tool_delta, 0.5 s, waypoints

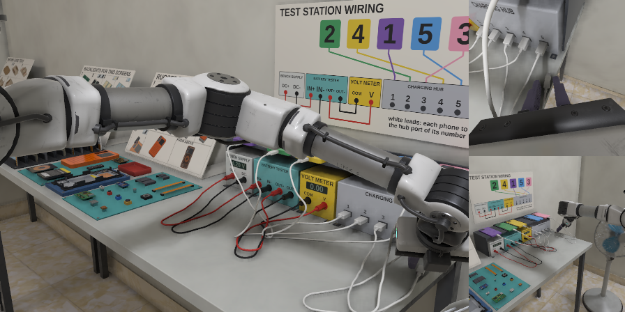R 316 380 673, 16 75 64, 97 0 -24, 25. Camera 407, 0 27 96, 100 1 0

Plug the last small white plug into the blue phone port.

R499500513500500500500
